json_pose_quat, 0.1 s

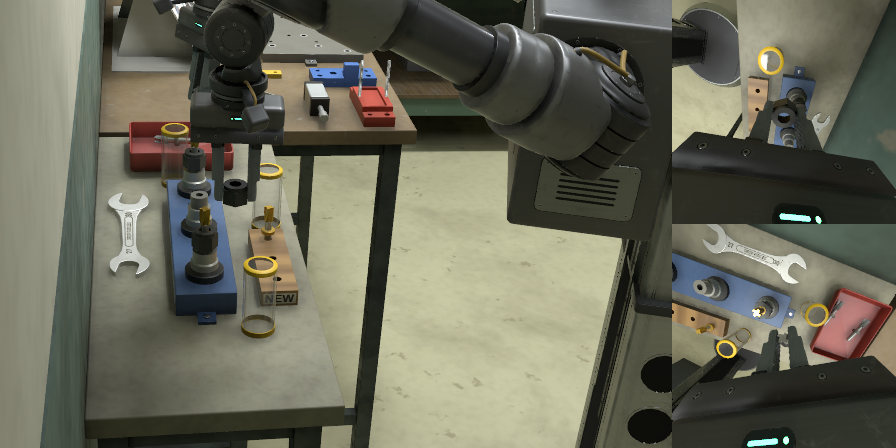R 595 -107 174, 12 15 -98, 77 -63 0, 13. L 470 190 178, 0 0 -100, 97 23 0, 29. Base. Camera 211 1352 786, 10 -87 -48, -99 -15 7
{"right": {"position": [0.595, -0.107, 0.174], "rotation": [0.044, -0.899, -0.427, -0.088], "gripper": 0.013}, "left": {"position": [0.470, 0.190, 0.178], "rotation": [0.000, 0.619, 0.785, -0.001], "gripper": 0.029}, "base": [0.000, 0.000, 0.000]}

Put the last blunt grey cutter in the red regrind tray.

{"right": {"position": [0.609, -0.159, 0.159], "rotation": [0.011, -0.896, -0.444, -0.020], "gripper": 0.000}, "left": {"position": [0.471, 0.189, 0.178], "gripper": 0.000}}
